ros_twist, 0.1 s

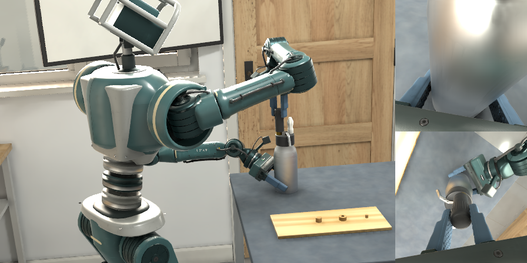R 491 -111 269, 3 0 -100, -17 99 0, 26. L 510 -122 27, 38 -79 -49, -90 -44 -1, 74. Base. Camera -828 -1469 822, 56 77 -30, 79 -61 -6

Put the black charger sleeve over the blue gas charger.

right_twist: {linear: {x: 0.008, y: 0.006, z: -0.005}, angular: {x: 0.00, y: 0.00, z: 0.00}}
right_gripper: {position: 0.020}
left_twist: {linear: {x: 0.000, y: 0.000, z: 0.000}, angular: {x: 0.00, y: 0.00, z: 0.00}}
left_gripper: {position: 0.064}
cmd_vel: {linear: {x: 0.000, y: 0.000}, angular: {z: 0.00}}
